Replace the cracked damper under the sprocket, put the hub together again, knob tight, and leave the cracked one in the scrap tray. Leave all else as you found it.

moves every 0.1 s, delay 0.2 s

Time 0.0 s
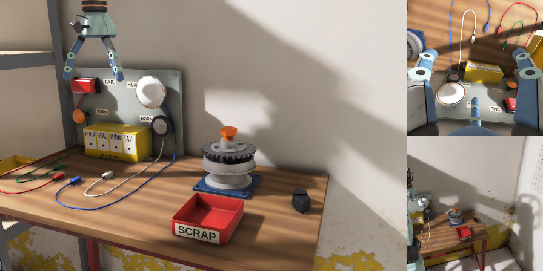C516 R434521475499600500426499568142t500418647i571541647m429541647e406435394

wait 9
R501500500500502500500t500501500i499500500m501500500
R509501498500512500500t500512500i490494500m510494500
R517503495500523500500
R524504493500532500500t500511500i491495500m509495500
R527504493500538500500t500507499i491495499m509495499
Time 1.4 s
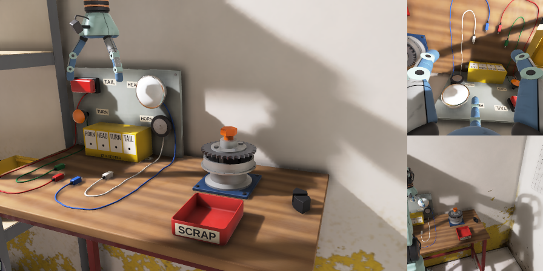C516 R436521474499600500435499576135t500425647i565538647m435538647e407435394

R529504493500540500500t500506500i491495500m509495500
R529505493500540500500t500505500i491495500m509495500
R529505492500540499500t500506500i490494500m510494500
R529504492499540499500t500507500i490494500m510494500
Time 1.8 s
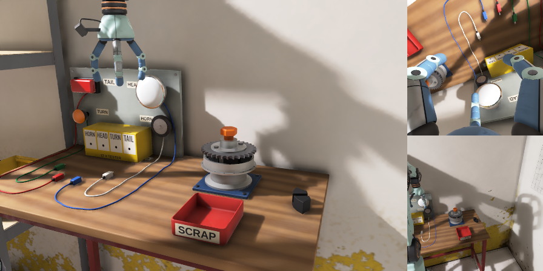C516 R448523471499600500485499599111t500435647i554531647m446531647e409436396

R529504493499540500500t500508500i490494500m510494500
R529504493500540500500t500508500i490494499m510494499
R529504493500540499500t500508500i490494495m510494495
R528504492500539499500t500508500i490494491m510494491
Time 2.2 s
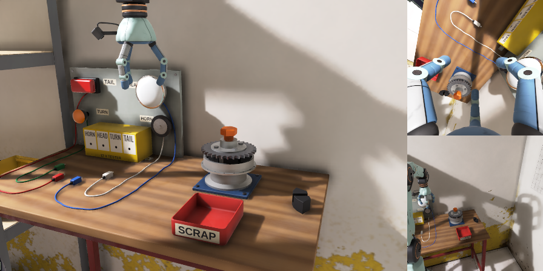C516 R463525467499600500551501586085t500444647i542524647m458524647e414438399

R528504493500539499500t500508500i490494488m510494488
R529505493500539499500t500511495i496498494m504498494
R529504493500540499500t500512491i497498495m503499495
R528504492500540500500t500512489m501500498
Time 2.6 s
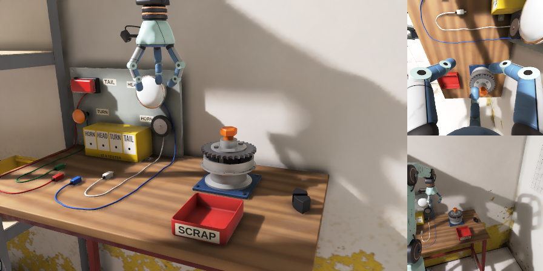C516 R474527464499600500587501549062t500453647i530517637m470517637e417439400

R529504492500540499500t500509496i495497497m505497497
R530505493500540499500t500510500i487493493m513492493
R529504493500540499500t500498502i501501500m499500500
R529504492500540499500t500499495m496502501
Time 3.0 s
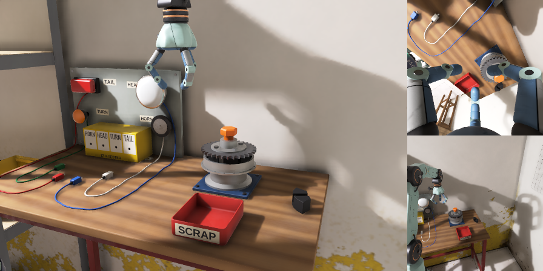C516 R486529461500600500600500492048t500467637i527515633m473516633e423443403

R529504492500540499500t500497496
R529505493500540499500
R529505493500540499500t500500499
R529505493500540499500
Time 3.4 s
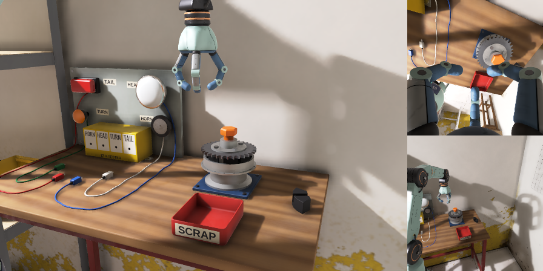C516 R499530458500600500578500437049t500467635i528516634m472516633e430447405

R528505493501539499500
R526508493501536499500
R518515496500525500500
R510520498500513500500
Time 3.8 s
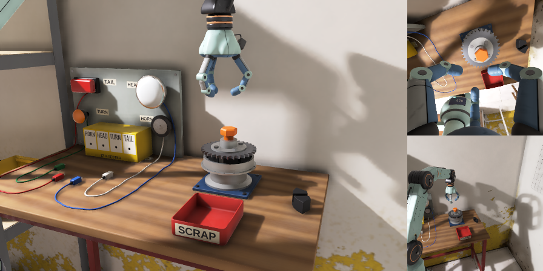C516 R511533454500600500529500404050t500467634i529517634m471516633e438452407

R503514500500505499500
R500505499
hold
R500500500
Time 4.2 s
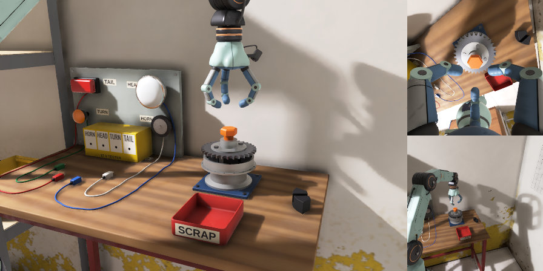C516 R515539454500600500511500401050t500467634i529517634m471516633e443456408

hold
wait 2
R500511501500499500500
R500523501
R500532501500499501500
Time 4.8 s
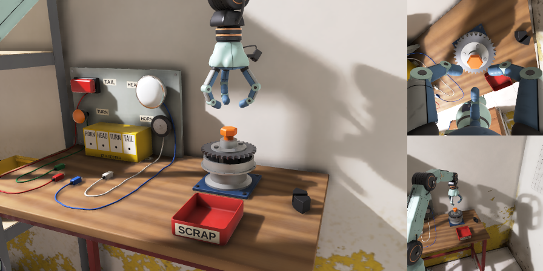C516 R515539453500600500511500401050t500467634i529517634m471516633e443456408

R500533501500499501500
R500527501
R500517500
R500508500
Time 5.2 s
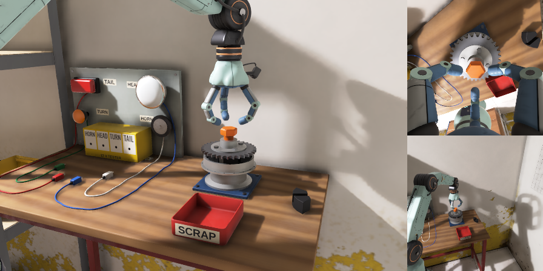C516 R515551454499600500513500401050t500467634i529517634m471516633e445459410

hold
R500500500
Rt500506499i495497499m505497499
Rt500512499i489494499m511494499
